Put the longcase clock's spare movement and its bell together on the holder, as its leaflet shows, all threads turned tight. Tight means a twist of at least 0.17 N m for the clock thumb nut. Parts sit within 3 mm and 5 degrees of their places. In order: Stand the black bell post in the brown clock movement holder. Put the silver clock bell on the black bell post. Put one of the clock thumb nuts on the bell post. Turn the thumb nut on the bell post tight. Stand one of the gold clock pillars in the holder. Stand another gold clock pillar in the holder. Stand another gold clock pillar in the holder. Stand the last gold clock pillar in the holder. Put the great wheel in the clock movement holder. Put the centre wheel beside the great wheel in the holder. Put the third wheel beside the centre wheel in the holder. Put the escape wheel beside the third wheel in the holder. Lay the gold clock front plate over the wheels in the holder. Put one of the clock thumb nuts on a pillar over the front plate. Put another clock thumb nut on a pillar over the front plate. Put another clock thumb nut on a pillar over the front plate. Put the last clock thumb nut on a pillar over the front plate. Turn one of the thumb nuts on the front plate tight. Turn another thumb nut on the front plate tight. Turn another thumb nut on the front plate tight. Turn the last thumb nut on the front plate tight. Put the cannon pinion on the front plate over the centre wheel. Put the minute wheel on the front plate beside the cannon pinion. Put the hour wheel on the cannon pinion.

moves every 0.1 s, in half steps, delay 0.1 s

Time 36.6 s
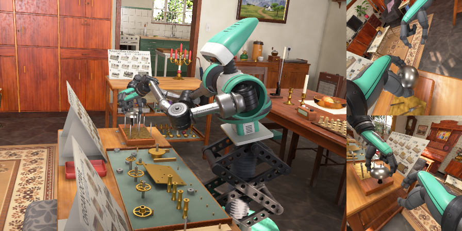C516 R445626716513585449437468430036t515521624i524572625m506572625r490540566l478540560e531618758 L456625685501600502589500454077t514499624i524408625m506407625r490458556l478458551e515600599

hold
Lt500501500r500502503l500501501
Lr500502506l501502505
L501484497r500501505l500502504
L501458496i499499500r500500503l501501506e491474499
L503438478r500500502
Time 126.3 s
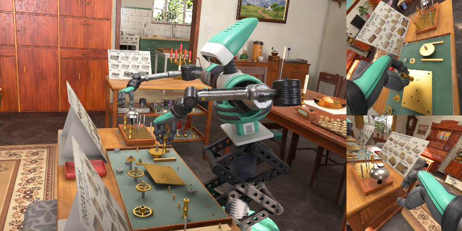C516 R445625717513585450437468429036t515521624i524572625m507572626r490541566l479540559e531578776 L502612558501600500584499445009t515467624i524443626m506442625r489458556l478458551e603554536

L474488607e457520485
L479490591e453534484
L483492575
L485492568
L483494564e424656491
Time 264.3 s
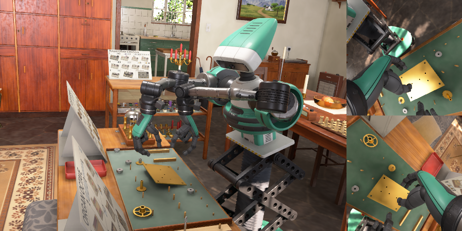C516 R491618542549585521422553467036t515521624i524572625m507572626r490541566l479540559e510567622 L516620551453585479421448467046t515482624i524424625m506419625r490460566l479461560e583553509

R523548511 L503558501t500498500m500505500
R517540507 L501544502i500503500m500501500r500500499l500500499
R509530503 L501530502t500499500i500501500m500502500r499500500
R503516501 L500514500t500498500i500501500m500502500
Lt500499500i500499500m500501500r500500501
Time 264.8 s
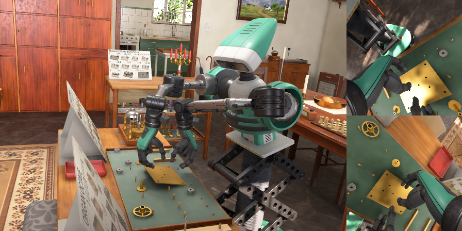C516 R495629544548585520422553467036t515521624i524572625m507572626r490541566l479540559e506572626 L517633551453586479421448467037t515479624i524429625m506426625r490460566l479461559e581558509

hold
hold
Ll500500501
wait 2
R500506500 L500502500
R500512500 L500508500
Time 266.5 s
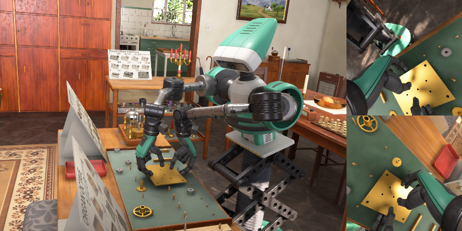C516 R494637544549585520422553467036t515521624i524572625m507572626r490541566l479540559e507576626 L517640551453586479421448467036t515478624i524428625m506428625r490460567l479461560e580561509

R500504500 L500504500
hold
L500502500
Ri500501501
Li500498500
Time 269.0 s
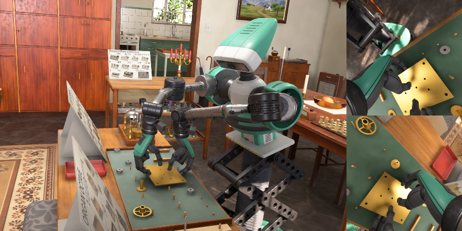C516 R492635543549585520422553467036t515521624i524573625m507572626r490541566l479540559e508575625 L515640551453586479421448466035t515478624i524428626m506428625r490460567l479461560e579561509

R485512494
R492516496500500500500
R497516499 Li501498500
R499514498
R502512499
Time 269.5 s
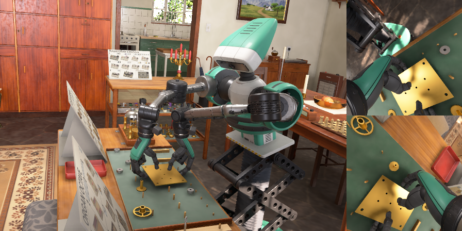C516 R490639542549585521422553467036t515521624i524573625m507572626r490541566l479540559e510577621 L515640551453586479421448466035t515478624i524428625m506428625r490460567l479461560e579561509

R503512501
R503508503
R505504503 Li500497501
R503502501
hold
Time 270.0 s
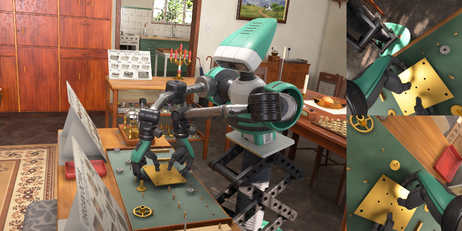C516 R491641542549585520422553467036t515521624i524572625m507572626r490541566l479540559e510578622 L515640550453586479421448466035t515478624i524428626m506428625r490460567l479461560e579561509

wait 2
R503500501 Li501497500
L500500500
R505500503
R505500503 L497500499
R508500504 L495500497
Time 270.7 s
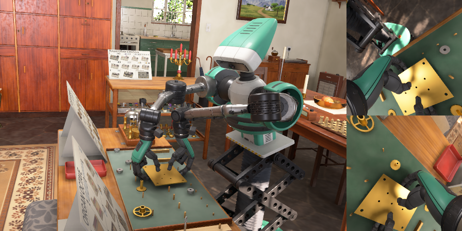C516 R491641542549585520422553467036t515521624i524572625m507572626r490541566l479540559e509578623 L515640550453586479421448467036t515478624i524428625m506428625r490460567l479461560e579561509

R509500503 L493500498
R509500503 L492502496
R508500504i501501500 L492502496i500499500
R505500503 L492500496
R504500501i500499500
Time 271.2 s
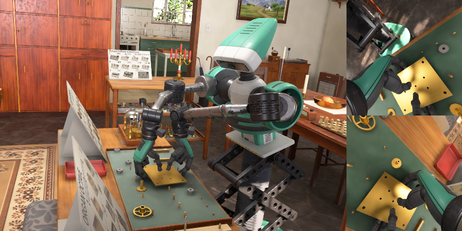C516 R493641543548585520421552467038t515521624i524574625m507573626r490541566l479540559e508578625 L513640550453586479421449467037t515478624i524425625m506426626r490460567l479461560e578561509

R504496501i500498500m500499499 L495496497i499501500
R504492501 L497492499i499502500m500503499
R503490501i500497500 L497490499i499503500
R502488499i499496500m499497499 L500486500i500504500
R502488499i499495500 L501488502i500505500
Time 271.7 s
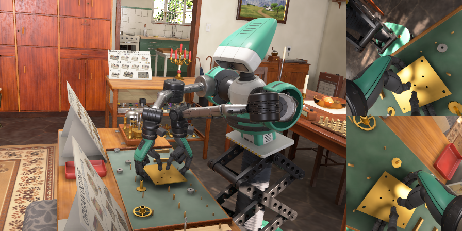C516 R493640543549585521422553467039t515521624i524575626m507574625r490541566l479540559e507577625 L513639550453586479421448467038t515478624i523424626m506427625r490460567l479461560e578561509

Li500505500
R503496501i499495499 L498496501i500505500m500503500
Rm500497500 L498496501
Ri500495499 Li500505499
Ri500496499 Li499504499
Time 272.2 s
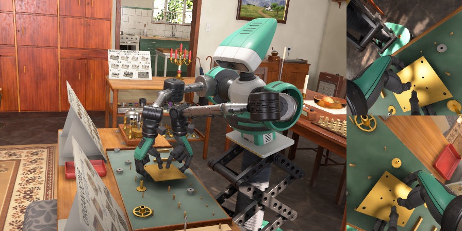C516 R493639543549585521422553467036t515521624i523573625m506572625r490541566l479540559e507577625 L513638550453586479421448467036t515478624i524427626m507427626r490460567l479461560e578561509

hold
Lm499503499
Ri500498500m501498499
R500496500 L500496500502500499500
R502492499505500503500i500499500m501499499 L502492499505500503500i500501500m500502499
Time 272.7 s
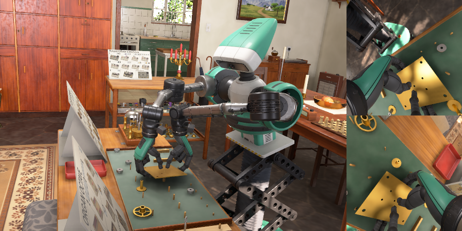C516 R493638543549585521422553467035t515521625i524571625m506572625r490541566l479540559e507577625 L513638550453585479421448467035t515478624i523429625m506428626r490460567l479461560e578561509

R501486497509500503500m500499500 L501486497509500503500
R503484497512500504500 L503484497512500504500
R503484497513500506500m500499500 L503484497512500504500i500501499
R504484499513498506500 L504486499512500504500
R502484499510500505500 L502484499512500504500m501502499
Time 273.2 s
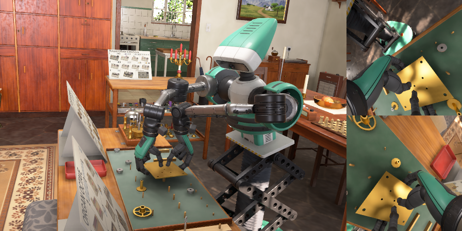C516 R494636543546584528420553472036t515521625i524572625m507572625r490541566l479540559e513575618 L513635549450585486423449462035t515478624i523429625m506428625r490460567l479461560e584561506

R500486500510500505500i499499500m499500500 L501486497510500505500i501500500
R500488500508500504500 L502488499508500504500m500501499
R502490499505500503500 L502492499
R502494499 L500496500502500499500
L500498500502500499500m500502500
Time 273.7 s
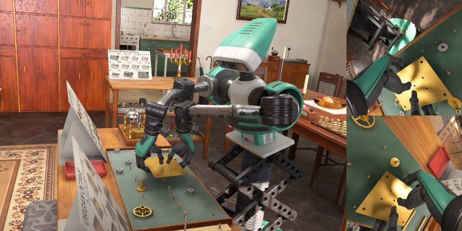C516 R494633543544583534419553475036t515521625i523572625m506572625r490541566l479540559e518574614 L513633549447584492425449459035t515478624i524428625m506428625r490460567l479461560e587562505

Ri500498500 L501498502i499501500m500502500
Rm500499499
hold
Ri500498499
hold
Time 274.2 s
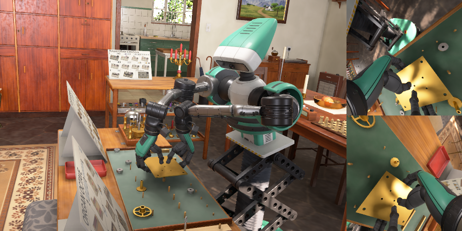C516 R494633543544583534419553475036t515521625i523572626m506572625r490541566l479540559e518574614 L513633549447585493425449458036t515478624i524428625m506427625r490460567l479461560e587562505

R500494500 L502494499
R500476500i501499500 L502476499
R501456502498500501500m501500500 L501456502500502500500i500501501e503480503
R498442507498504501500 L499440504497506499500e500470506
R496438514498510501500 L499438504497510499500i500501500
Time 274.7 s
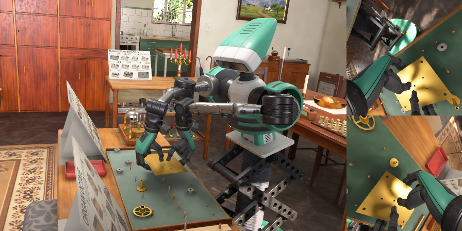C516 R493629542544583534419553475036t515521625i524573625m506572625r490541566l479540559e518572614 L513628549447584493425449458036t515478624i524428626m506428625r490460567l479461560e588561505

R492448520499520498500i499498500 L499448503499520498500
R490458522500530500500 L497460499500530500500
R490466527500536500500m499499500 L497468497500536500500
R490468528500536500500 L497470499500536500500
R491468530500536500500 L494468500500536500500
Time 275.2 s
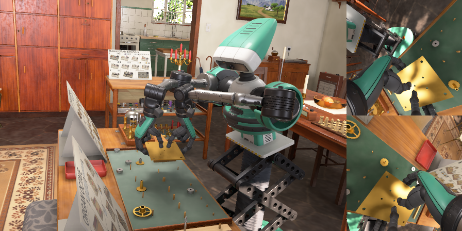C516 R492617547549584524415552492037t515521625i524573626m507573625r490541566l479540559e512566620 L512616550447585503418449475036t515478624i524428626m506428625r490460567l479461560e588557506

R493470530500536500500 L494470500500536500500
R494474532500536500500i499498500 L492474501500536500500
R494480532502536499500 L492480501498536501500
R495482529502536499500 L490484501498536501500i500501499
R497484528500536500500i500497499 L489486499499536498500e486490509
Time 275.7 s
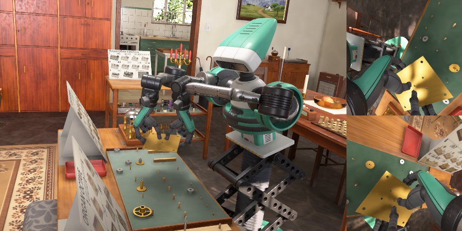C516 R489611554554584506417552520036t515521624i523573626m506572625r490541566l479540559e506563628 L510610550451584521414449503036t515478624i524428626m506428625r490460567l479461560e585556507

R499486530500536500500 L489488499499536498500
R499488530500536500500 L488488502500536500500
R499490530502536499500e488484533 L488490502500536500500
R499490530502536499500e488482535 L486490502500536500500m499502500
R501492529500536500500e487484532 L486492502498536501500
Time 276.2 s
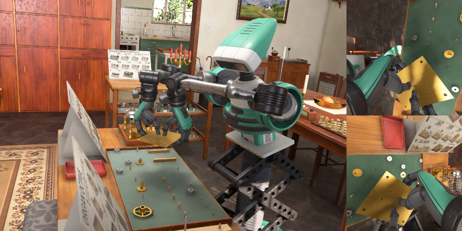C516 R489608561553584487430552548036t515521624i524572625m506572625r490541566l479540559e500559639 L507607551462585537420449533036t515478624i524428625m506428625r490460567l479461560e580554510

R501494527500536500500e487496530 L485496505498536501500
R502494527500534500500i500499500e488496533 L483496506500536500500i499501501
R504496526500534500500e490492533 L483496506500534500500
R504496526502536499500m501499500e494484533 L483496506500536500500m500502499
R504496526502536499500e496482533 L483496506498536501500m501502499
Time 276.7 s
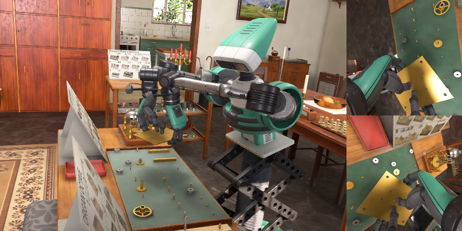C516 R489607567547584472446552566036t515521624i524572625m506572625r490541566l479540559e498558646 L503607552474585547433449555036t515478624i523427626m506427626r490460567l479461560e576555512

R506498525500536500500 L482498508498536501500i500502499
R506498525500536500500 L482498508500536500500
R506496523502536499500 L480498509500536500500
R507496523502536499500m499499500 L480498511501536502500i501502500
R507496521500536500500 L480498511501534502500i501501500
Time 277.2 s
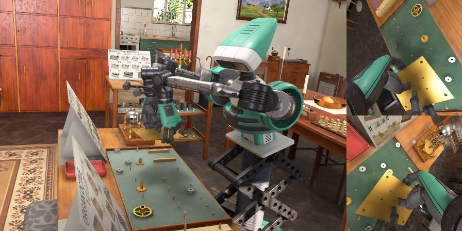C516 R490607573534584457474552581036t515521624i524572625m507572626r490541566l479540559e496556656 L498606554492585553457449575035t515478624i523428625m507428625r490460567l479461560e569555517

R509498520500534500500m499499499 L481496513498534501500
R509498520500534500500 L480496515498536501500
R509498520502536499500 L480498515500536500500
R510498518502536499500 L480498515500536500500i499501500
R510498518500536500500 L480498515498536501500m499502499
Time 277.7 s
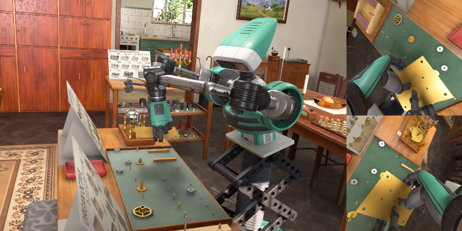C516 R491607578519584449502552586036t515521624i524572625m506572625r490541566l479540559e495556663 L493606557510584553483449584035t515478624i524428625m507428625r490460567l479461560e563556523

R509496516500536500500 L480496517499536503500
R509496516500536500500 L481496519501536502500
R511496513500536500500 L481498519500536500500
R509498514500536500500 L481498519500536500500
R508498512502536499500m501499500e503488516 L480498521499536503500
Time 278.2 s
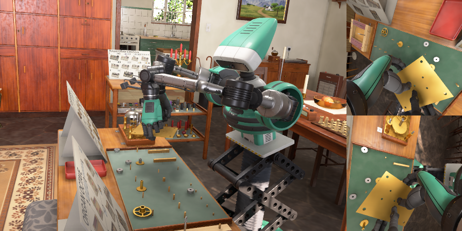C516 R492607581503584446526552581036t515521624i524572625m506572625r490541566l479540559e494555667 L489606561525584548509449585036t515478624i523427626m506428625r490460567l479461560e559556528

R508498512502536499500i500498500 L480496523499534503500
R509496510500534500500 L482496523500534500500
R509496510500534500500m500499500e500502513 L482496523500536500500i500502499
R509498508500536500500e499504511 L483498525500536500500m501501500
R507498508500536500500e500502513 L483498526499536503500
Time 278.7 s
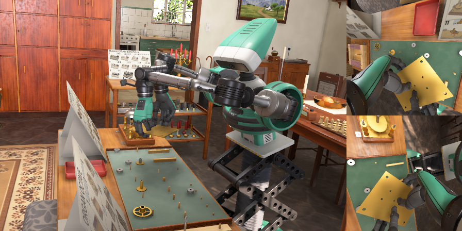C516 R494607584484584449553551567036t515521624i524573626m507572625r490541566l479540559e495554672 L484606566540584536538448577035t515478624i524428625m506428625r490460567l479461560e553557537

R506498506500534500500i499497499m499499500 L485500526499534503500
R506498504500532500500 L487498523501532502500
R505496503500526500500 L489496518500526500500
R503496503500522500500 L492496515500522500500i500501500
R503496503500514500500 L496498512498514501500m499502499
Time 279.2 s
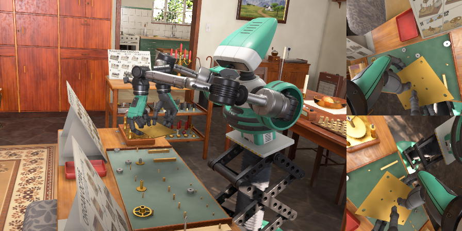C516 R495607586471584455569552551036t515521624i523572625m506573626r490541566l479540559e495553673 L480606571548584525557448564036t515478624i524428625m507427626r490460567l479461560e550557542

R503498503500508500500 L497498509499508503500
R503498501500504500500i500499500 L499498504501504502500
Rm500499499 Li500501501
hold
Li500502500m500503499
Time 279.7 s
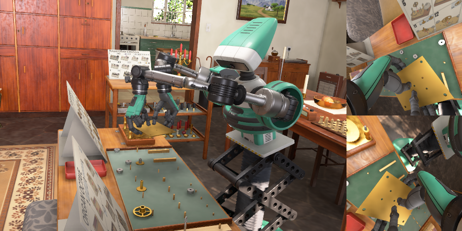C516 R495607586467584457573552545036t515521624i523572625m506572625r490541566l479540559e495553674 L479606573550584521562449559036t515478624i524427625m506427625r490460567l479461560e549557543

Ri500498500
hold
Lm500502500
hold
hold
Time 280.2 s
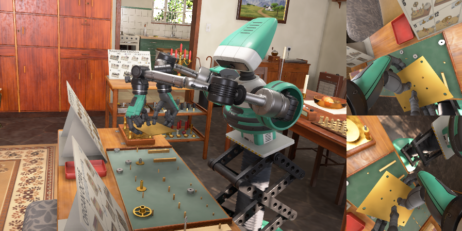C516 R495607586467584457572552546036t515521624i524573625m506572625r490541566l479540559e495553674 L479606573549584521562449559035t515478624i524428626m506428625r490460567l479461560e549557543

Rm501499500
B500499498
B500497496
B500495494
Lm500501499 B500494492
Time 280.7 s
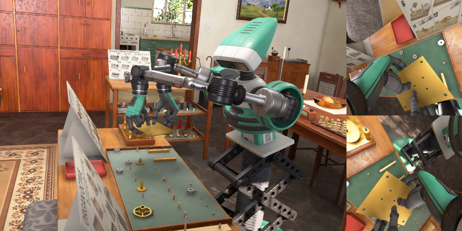C516 R494607587467584457573552545036t515521624i524573625m507573625r490541566l479540559e495553676 L479606574550584521562449559035t515478624i524428626m506428625r490460567l479461560e548557545

Rm499499500 B501493490
Ri500497500 B501492488
B500491487
Rm500498500 Li499501499m500502500 B500490486
B500489486
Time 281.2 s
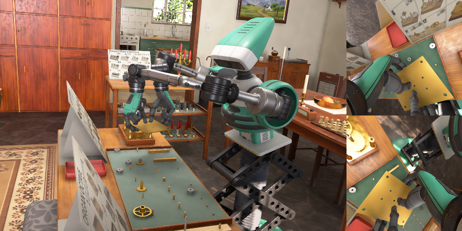C516 R490607596465584459575552542036t515521624i524572626m506572625r490541566l479540559e495553685 L474606583550584519565449556036t515478624i524428626m506427625r490460567l479461560e542557551

B501489485
Rm500499499 Li500501500 B501489485
Ri500498499 B501490485
B500490486
B500491487
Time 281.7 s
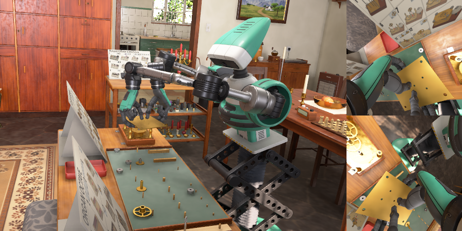C516 R486607607463584461577552538036t515521624i524572625m506572625r490541566l479540559e495553696 L469606596551584516568449553036t515478624i523427625m506427626r490460567l479461560e535557560

B500491488
Ri499499500 B500492489
Li500502500 B500493491
B500495494
B500497496
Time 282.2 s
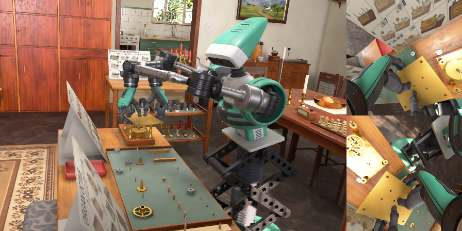C516 R483607616461584462578552535036t515521624i523572625m506572625r490541566l479540559e496553703 L466606605552584514570449550036t515478624i524428625m506427626r490460567l479461560e531557566

hold
Lm500502499 B500499498
B501499498
B501497496
B500496494
